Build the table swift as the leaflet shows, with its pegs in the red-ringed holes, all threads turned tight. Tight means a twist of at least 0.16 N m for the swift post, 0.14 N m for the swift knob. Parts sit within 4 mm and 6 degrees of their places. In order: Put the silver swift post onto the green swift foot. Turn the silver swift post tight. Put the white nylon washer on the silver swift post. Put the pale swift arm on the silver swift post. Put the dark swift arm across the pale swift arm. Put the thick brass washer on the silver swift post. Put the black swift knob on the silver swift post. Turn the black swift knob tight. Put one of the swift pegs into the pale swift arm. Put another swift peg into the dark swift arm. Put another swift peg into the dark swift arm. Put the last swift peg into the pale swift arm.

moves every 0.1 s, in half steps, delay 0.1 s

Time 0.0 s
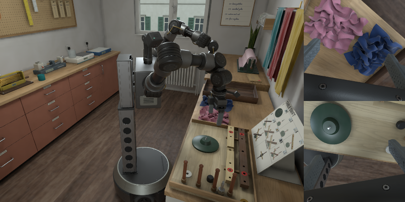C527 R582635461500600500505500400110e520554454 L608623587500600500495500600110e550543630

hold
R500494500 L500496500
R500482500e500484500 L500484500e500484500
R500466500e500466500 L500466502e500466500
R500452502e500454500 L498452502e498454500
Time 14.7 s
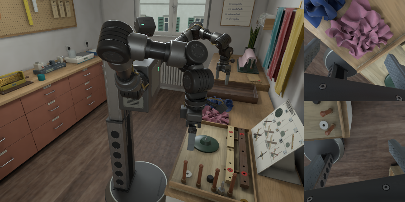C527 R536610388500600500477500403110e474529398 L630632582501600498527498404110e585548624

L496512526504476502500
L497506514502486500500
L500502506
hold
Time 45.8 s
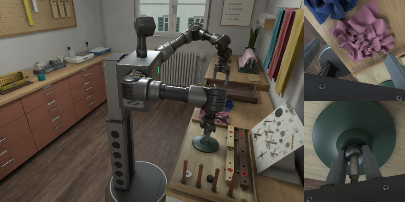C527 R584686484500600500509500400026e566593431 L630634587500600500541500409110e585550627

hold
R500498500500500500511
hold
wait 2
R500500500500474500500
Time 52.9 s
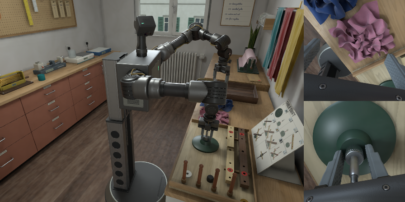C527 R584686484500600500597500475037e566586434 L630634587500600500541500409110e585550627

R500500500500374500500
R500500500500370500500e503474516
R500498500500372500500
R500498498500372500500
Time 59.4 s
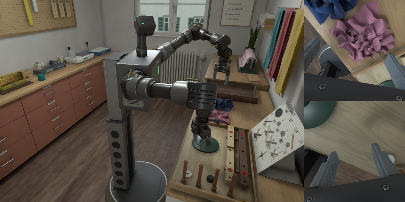C527 R561672449500600500536500407056e544574401 L630634587500600500541500409110e585550627

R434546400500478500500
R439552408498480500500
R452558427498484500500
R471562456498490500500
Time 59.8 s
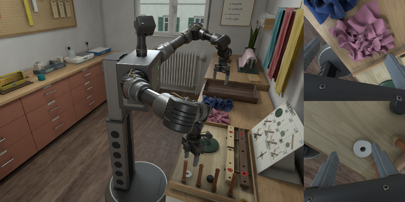C527 R549682430500600500549500413056e524583384 L630634587500600500541500409110e585550627

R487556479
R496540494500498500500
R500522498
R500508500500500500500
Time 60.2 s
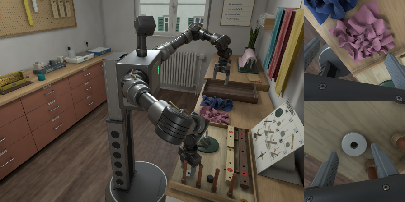C527 R546692425500600500552500415056e518591381 L630635587500600500541500409110e585550627

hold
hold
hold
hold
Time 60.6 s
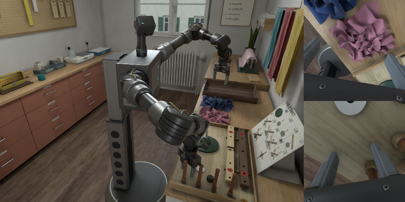C527 R546692425500600500552500415056e518592381 L630634587500600500541500409110e585550627

hold
R506486502
R516472507
R535462514
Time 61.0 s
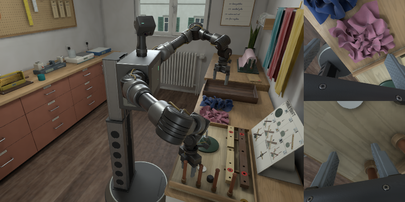C527 R547691426500600500552500415056e519591381 L630634587500600500541500409110e585550627

R553464521500498500500
R572482528
R580506533500498500500
R566526528
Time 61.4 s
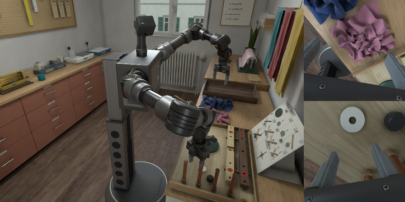C527 R558685430500600500553500415056e526587385 L630634587500600500541500409110e585550627

R547534521500498500500
R521530509
R506520502
R500510500
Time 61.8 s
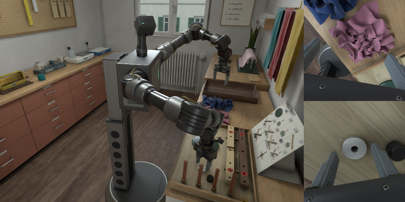C527 R567692434500600500554500416056e536592392 L630634587500600500541500409110e585550627

hold
hold
hold
R498504500
R498508498
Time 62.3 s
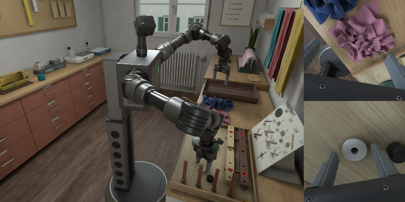C527 R567692434500600500554500416056e536592392 L630634587500600500541500409110e585550627

R500514498e504502502
R500516500
R500512502
R500508500
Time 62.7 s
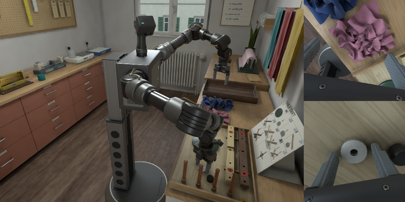C527 R567695434500600500554500416056e536593392 L630634587500600500541500409110e585549627

hold
hold
hold
R500500500500500500460
R500500500500500500460
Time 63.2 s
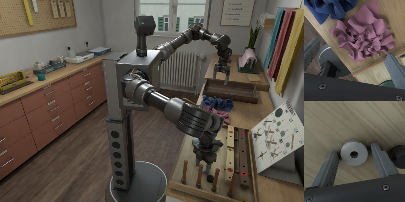C527 R567696434500600500554500416056e537594392 L630634587500600500541500409110e585550627

R498500500500500500460
R498500500500500500460
R500500500500500500490
R500500500500500500490
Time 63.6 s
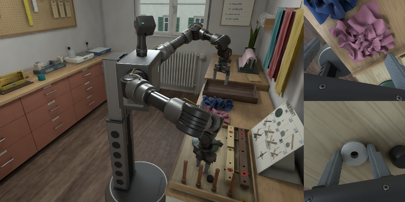C527 R567696434500600500554500416043e536594392 L630634587500600500541500409110e585550627

R500500500500500500490
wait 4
R500488502
R504472508
R512452531
R523438557
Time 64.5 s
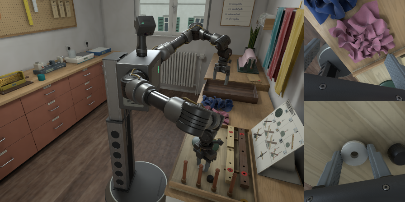C527 R567692435500600500554500416043e536592392 L630634587500600500541500409110e585550627

R535432586
R542434605e571452576
R547434615
R547434615
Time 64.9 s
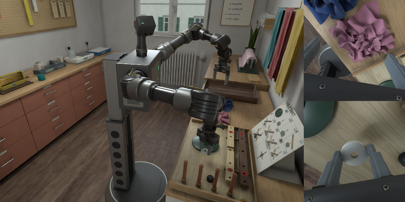C527 R574679453500600500554500416043e547584402 L630634587500600500541500409110e585550627

R547434617
R545438615e553446609
R540454607e542442605
R533470588e531460588
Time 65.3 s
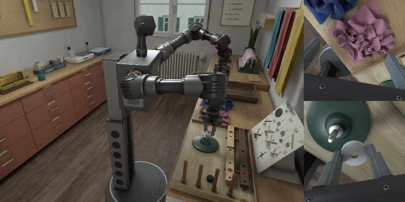C527 R584666476500600500554500416043e560574422 L630634587500600500541500409110e585550627

R521488555
R512500529
hold
hold
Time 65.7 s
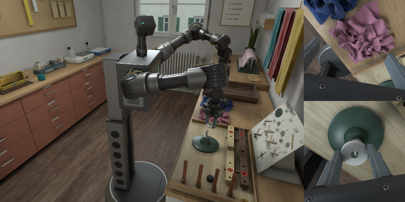C527 R587664486500600500554500416043e564570435 L630635587500600500541500409110e585550627

hold
hold
hold
hold
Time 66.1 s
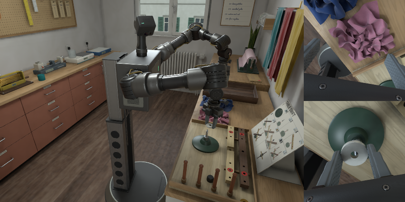C527 R587664486500600500554500416043e564570435 L630634587500600500541500409110e585550627

R496502496
R490506493
R485512491
R483516489
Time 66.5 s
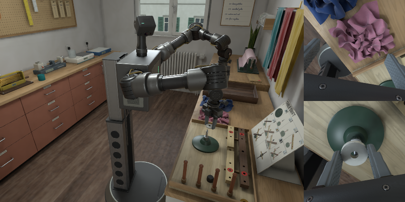C527 R586665486500600500554500416043e564570435 L630634587500600500541500409110e585550627

R487520491
R492522494
R496524498
R498526500
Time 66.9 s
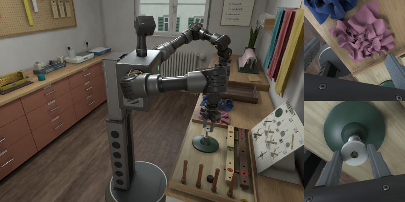C527 R584669484500600500554500416043e564573433 L630634587500600500541500409110e585550627

R500532502
R500538500
R500540500
R500536500
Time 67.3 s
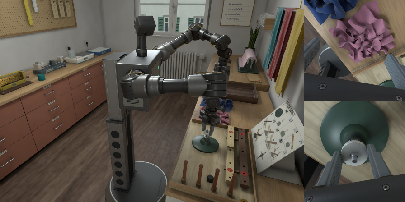C527 R584676484500600500554500416043e565578433 L630634587500600500541500409110e585550627

R500524500
R500514500
R500506500
hold
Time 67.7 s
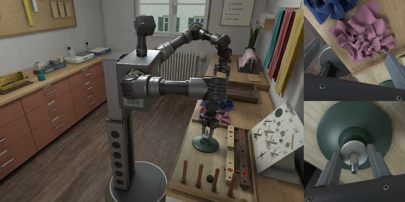C527 R584681484500600500554500416043e566582433 L630634587500600500541500409110e585550627

hold
R500500500500500500513
hold
hold
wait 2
